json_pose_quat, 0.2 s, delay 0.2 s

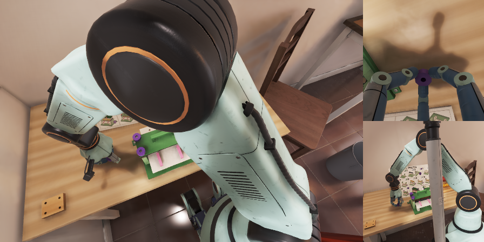R 310 355 56, 0 -1 -100, 75 66 0, 21, tips 0 -18 146, 15 9 146, -17 9 146. Base. Head -22 60. Camera 39 185 641, 46 -19 -87, -37 -93 0
{"arm": {"position": [0.310, 0.355, 0.056], "rotation": [0.003, 0.411, 0.912, -0.002], "gripper": 0.021, "thumb": [0.000, -0.018, 0.146], "index": [0.015, 0.009, 0.146], "middle": [-0.017, 0.009, 0.146]}, "base": [0.000, 0.000, 0.000], "head": [-0.383, 1.048]}

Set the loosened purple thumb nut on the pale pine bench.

{"arm": {"position": [0.310, 0.361, 0.019], "rotation": [0.002, 0.527, 0.850, 0.002], "gripper": 0.006, "thumb": [0.000, -0.012, 0.144], "index": [0.008, 0.005, 0.143], "middle": [-0.009, 0.004, 0.142]}, "head": [-0.382, 1.046]}
